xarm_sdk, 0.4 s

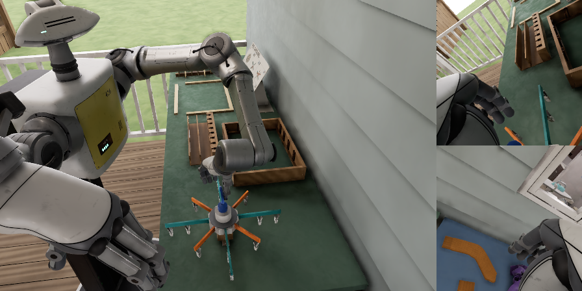R 443 -533 546, 0 0 -100, 100 0 0, 104, tips 9 -10 133, 25 112 135, 7 113 135, -11 113 131. L 481 -57 208, 0 1 -100, 64 -77 -1, 69, tips 12 -10 134, 25 -95 136, 6 -95 135, -11 -95 132. Base. Camera 614 -701 852, -16 79 -59, 98 17 -4
right.set_servo_cartesian([443.4, -533.1, 545.8, -179.9, -0.2, 90.0])
right.set_gripper_position(850)
right.move_thumb(8.8, -10.0, 133.1)
right.move_index(24.9, 112.3, 134.9)
right.move_middle(6.5, 112.7, 135.3)
right.move_ring(-11.4, 113.1, 131.3)
left.set_servo_cartesian([480.9, -56.6, 208.1, -179.6, -0.1, 39.6])
left.set_gripper_position(564)
left.move_thumb(11.9, -9.7, 134.2)
left.move_index(25.0, -94.6, 135.6)
left.move_middle(6.4, -94.7, 135.2)
left.move_ring(-11.4, -95.2, 131.6)
base.move(0.0, 0.0, 0.0)

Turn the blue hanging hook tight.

right.set_servo_cartesian([443.6, -531.7, 546.4, -179.9, 0.0, 90.0])
left.set_servo_cartesian([441.7, -48.0, 207.8, -180.1, 0.3, 49.2])
left.set_gripper_position(605)
left.move_thumb(11.1, -5.1, 133.9)
left.move_index(25.0, -94.5, 135.5)
left.move_middle(6.3, -94.5, 135.3)
left.move_ring(-11.3, -94.9, 131.6)
base.move(-0.1, 0.0, 0.0)
